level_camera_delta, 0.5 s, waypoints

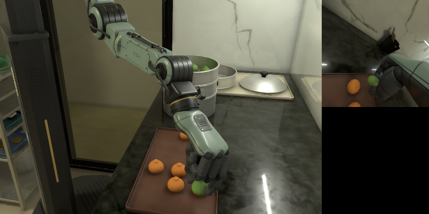R 88 450 532, -15 98 -16, 64 -3 -77, 17, tips 20 32 149, 20 83 150, 8 52 80, -13 50 71. Base. Camera 1336, 0 44 90, 100 0 0

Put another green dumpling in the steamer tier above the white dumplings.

R501456583500484500485t501507498i501493499m500501498r500501498 B500500500
